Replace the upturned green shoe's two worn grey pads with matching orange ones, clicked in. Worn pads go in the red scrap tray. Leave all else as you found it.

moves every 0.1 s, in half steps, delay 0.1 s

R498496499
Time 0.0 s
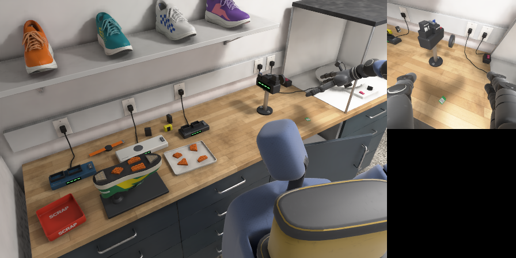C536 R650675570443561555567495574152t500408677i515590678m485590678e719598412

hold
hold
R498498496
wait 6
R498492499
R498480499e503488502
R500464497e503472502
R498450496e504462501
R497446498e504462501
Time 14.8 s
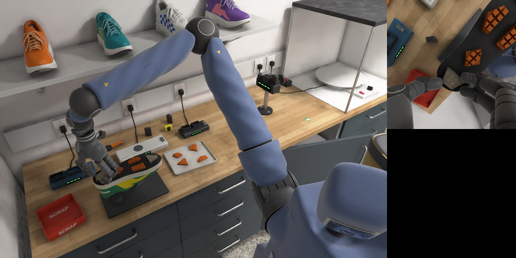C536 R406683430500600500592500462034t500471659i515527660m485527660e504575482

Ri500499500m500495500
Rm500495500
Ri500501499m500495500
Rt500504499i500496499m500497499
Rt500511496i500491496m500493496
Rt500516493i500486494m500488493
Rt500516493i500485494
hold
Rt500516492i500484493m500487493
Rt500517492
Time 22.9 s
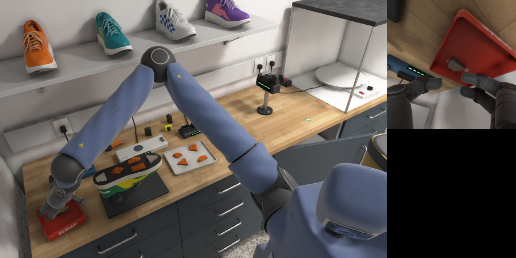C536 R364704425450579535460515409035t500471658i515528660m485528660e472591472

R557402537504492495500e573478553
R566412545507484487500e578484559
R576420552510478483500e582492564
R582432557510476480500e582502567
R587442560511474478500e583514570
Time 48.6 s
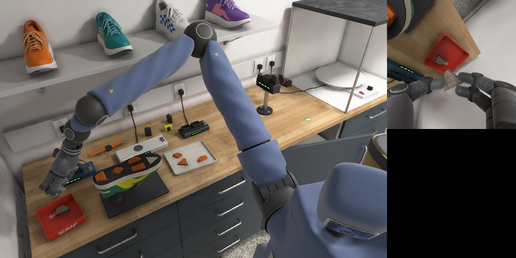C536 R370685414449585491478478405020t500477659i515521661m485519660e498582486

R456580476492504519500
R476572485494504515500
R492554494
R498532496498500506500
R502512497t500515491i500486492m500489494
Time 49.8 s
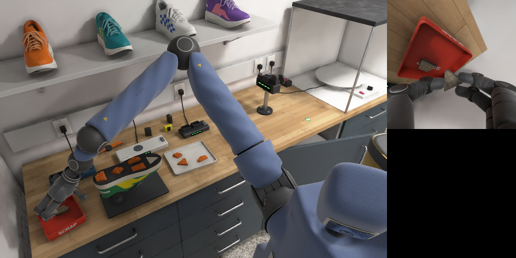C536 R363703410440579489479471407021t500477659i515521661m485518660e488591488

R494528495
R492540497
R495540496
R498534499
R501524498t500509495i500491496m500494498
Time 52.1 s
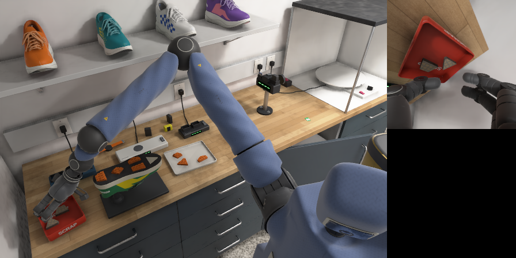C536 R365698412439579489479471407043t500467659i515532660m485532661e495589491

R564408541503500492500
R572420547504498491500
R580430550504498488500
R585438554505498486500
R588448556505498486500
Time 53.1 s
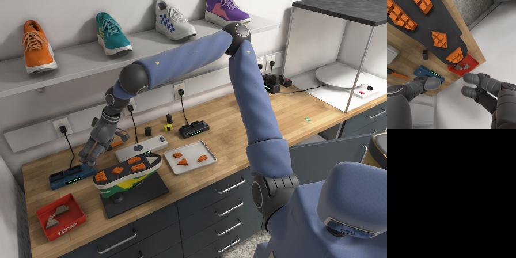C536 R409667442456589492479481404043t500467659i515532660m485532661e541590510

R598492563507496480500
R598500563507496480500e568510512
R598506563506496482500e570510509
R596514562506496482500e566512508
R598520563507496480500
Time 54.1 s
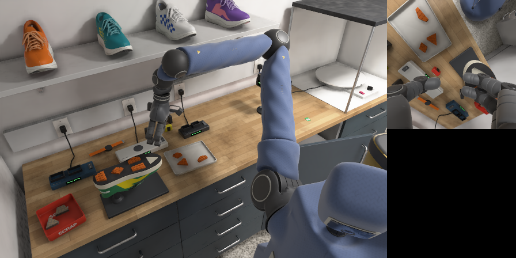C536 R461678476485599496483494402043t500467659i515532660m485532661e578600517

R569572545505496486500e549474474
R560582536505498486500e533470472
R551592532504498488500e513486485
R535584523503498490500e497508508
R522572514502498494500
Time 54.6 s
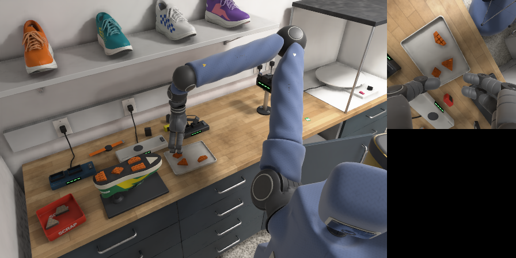C536 R478701487497600499485499401043t500467659i515532660m485532661e586596512

R511552505502500497500
R507530500502500497500
R504512498
R501502498
hold
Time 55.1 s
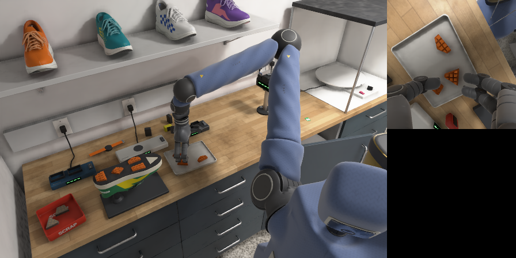C536 R480711488500600500486500401043t500467659i515532660m485532661e583598514

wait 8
R500498497
hold
hold
hold
R498508499
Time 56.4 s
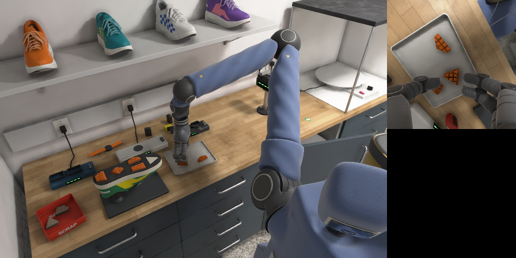C536 R480711488500600500486500401043t500467659i515532660m485532661e583598515

R497518498499498502500
R495526496
R497528498500498500500
R498526499
R500516497
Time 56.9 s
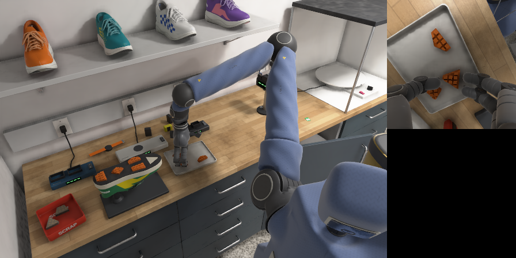C536 R479719488500600499487499401043t500467659i515532660m485532661e580602518

R500508497
R501502498
hold
R501498498
Rt500505500i500496500m500495499
Rt500506500i500495500m500494499
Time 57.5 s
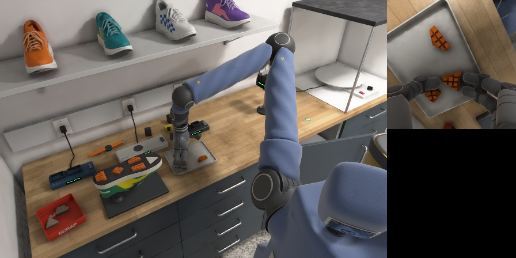C536 R479720488500600499487499401043t500467659i515532660m485532661e579603518

hold
Rt500503500i500495500m500495500
Rt500502500i500495500m500495500
Rt500497500i500499500m500501500
Rt500504497i500496498m500496498
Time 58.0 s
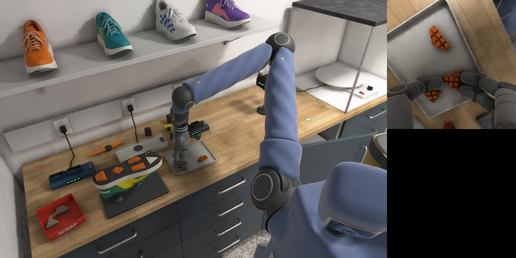C536 R479720488500600499487499401032t500472659i515526660m485526660e579602518

Rt500511494i500492496m500491496
Rt500514494i500489496m500489496
Rm500488496
Rt500515493i500488495m500488495
Ri500487495m500487495
Rt500516492m500487494
hold
R501494498
R501488498t500517492i500486494m500486494
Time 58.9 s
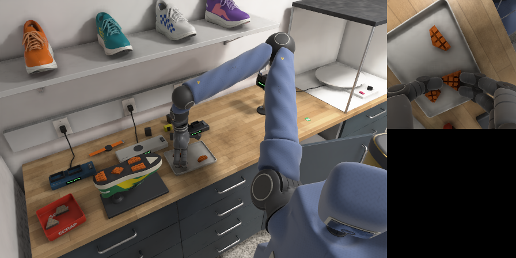C536 R479720488500600499487500401031t500471659i515525660m485525660e579602518

R501482498
R502478497t500518490i500486493m500485493
R501468496500504500500
R498456496500510500500
R496438495500516500500
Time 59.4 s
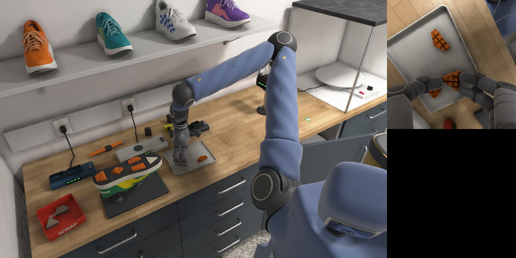C536 R479714488500600499485499401031t500471660i515525660m485525660e581599516

R494422491500522500500
R488406482500532500500
R480398473500540500500e495450466
R471398465498546499500e487420439
R464404454498548499500e476420438
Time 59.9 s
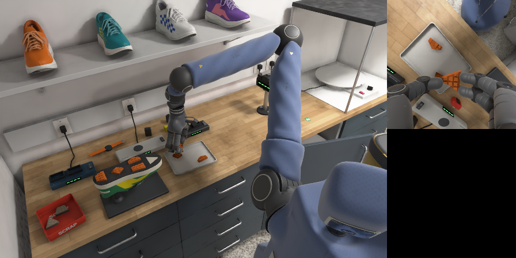C536 R475691483500600500457500410031t500471660i515525660m485525660e582585505

R455416443500548500500e460446459
R445428436499548502500e444464475
R440450429497544500500e431474482
R436468424497540500500
R443492429497532500500e422502505
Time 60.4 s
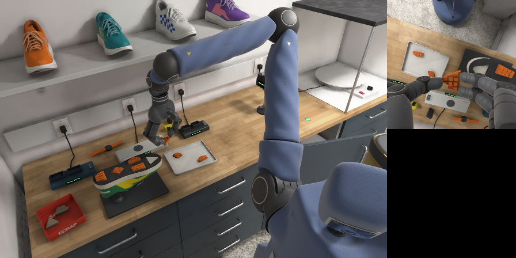C536 R462673469500600500425500434031t500471660i515525660m485525660e570574496

R455508443497522500500e429518520
R471518465499514502500e452522522
R487516481499508502500
R497508490
hold
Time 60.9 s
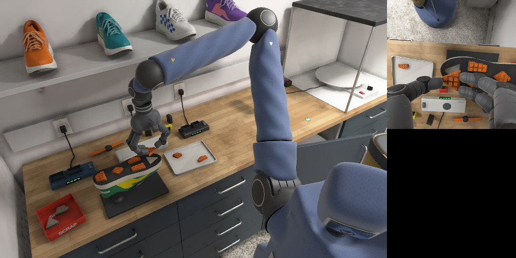C536 R451675456500600500413500450031t500471660i515525660m485525660e554574497

hold
hold
hold
hold
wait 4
R504508495
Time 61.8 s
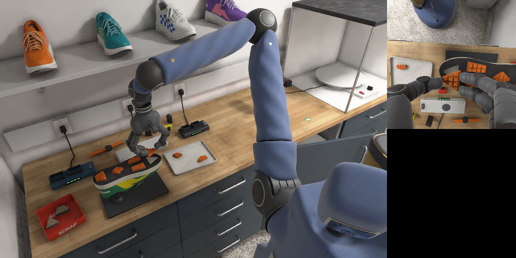C536 R451675456500600499413500450031t500471660i515525660m485525660e554575498

R506518492
R506522495500502500500
R506522495
R504518495
R502512497
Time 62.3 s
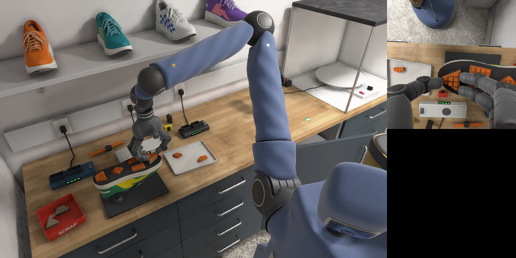C536 R452681455500600499413500451031t500471660i515525660m485525660e552578501

R501508498
R503506500
R503506500
R502508497
R501512498
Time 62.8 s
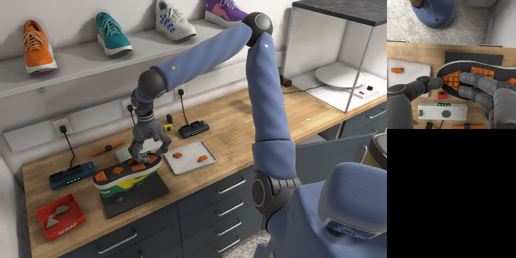C536 R452683455500600500413500451032t500471659i515525660m485525660e551579502

R501518498
R501522498
R503526500
hold
hold
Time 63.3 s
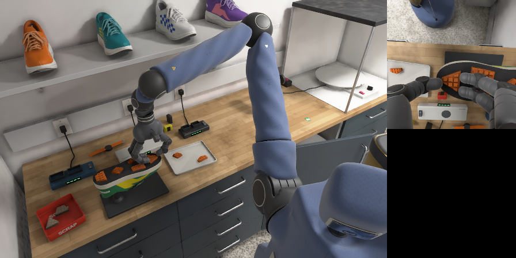C536 R452684455499600500413499451032t500471657i515525658m485525659e551579502

R501514498
R501504498
R501496498
R501492498
hold
hold
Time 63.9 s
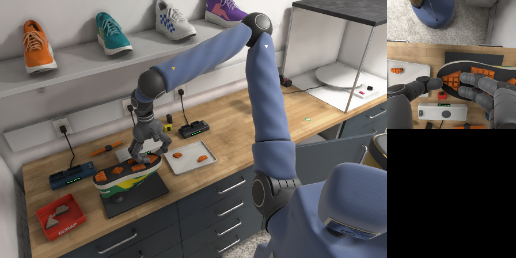C536 R452683455500600500413500451031t500471659i515525660m485525660e551579502

Rt500514494i500489496m500489496
R501498498t500505498i500496499m500496499
Rt500499500i500501500m500501500
Rt500498500i500502500m500502500
Rt500496500i500504500m500504500
hold
Rt500499500
hold
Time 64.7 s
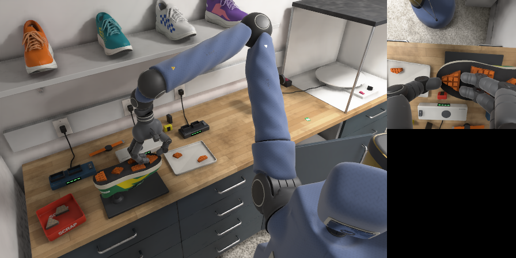C536 R451683455500600499413500451039t500468659i515529660m485529660e551579502

hold
Rt500501500
hold
R504492498t500495501i500508503m500508503
R504480498t500491509i500516516m500516516
R504464498503500507500t500480517i500522517m500522517
R504450498510500517500t500482515
R505442496514500528500t500488509i500513506m500513506
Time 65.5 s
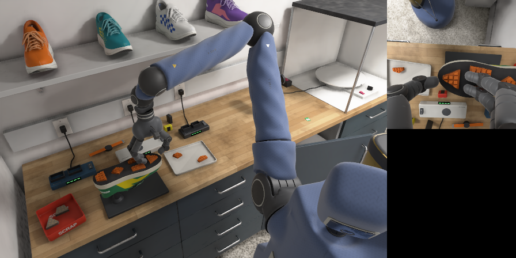C536 R452678455496600501413497451068t500455671i515545675m485546675e557577500

R506438495517500535500m500505502
R508436496519500538500t500498500i500502500
R508438496521500540500e577500492
R506440495520500537500m500499500
R505444496517500532500
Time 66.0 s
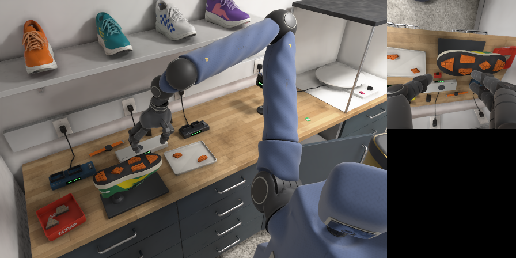C536 R452663455467593516416479449085t500446676i515553678m485554679e573576499

R504458498511500523500
R504474498507500515500
R501486498504500508500
hold
hold
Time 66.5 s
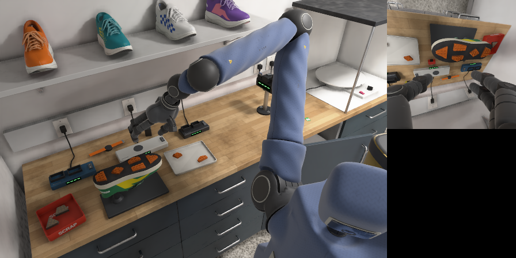C536 R452653455450583525421469447085t500446676i515553678m485553679e583576497

hold
hold
hold
hold
hold
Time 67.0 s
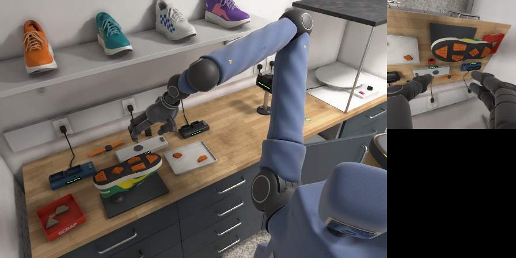C536 R452653455450583525421469446085t500446676i515553678m485553679e583576497

hold
hold
hold
hold
hold
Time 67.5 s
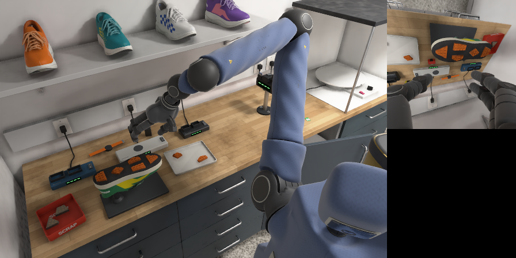C536 R452653455450583525421469446085t500446676i515553678m485553679e583576497

done
